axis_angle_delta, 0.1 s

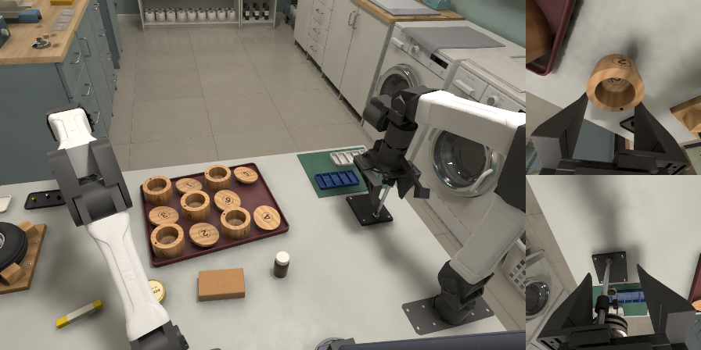R 300 -245 125, 4 -4 -100, -7 100 -4, 75. L 517 451 39, 17 10 -98, -53 85 0, 75. Camera -159 224 690, 71 -22 -67, -24 -97 6

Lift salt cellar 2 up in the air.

right position: 0.0 0.0 0.0
left position: -0.4 -0.3 -1.5; rotation: -0.28 0.95 0.13 1.2
